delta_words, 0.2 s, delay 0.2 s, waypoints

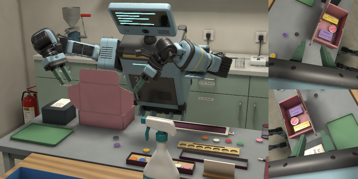R -310 431 1488, 51 81 -29, -49 0 -87, 40. L 5 438 1378, -57 82 10, 16 -1 99, 40. Base. Camera 1514, 0 31 95, 100 1 0

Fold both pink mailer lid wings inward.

R right 26 down 40 near 18 close 31 L left 36 down 36 away 4 close 31 B500500500
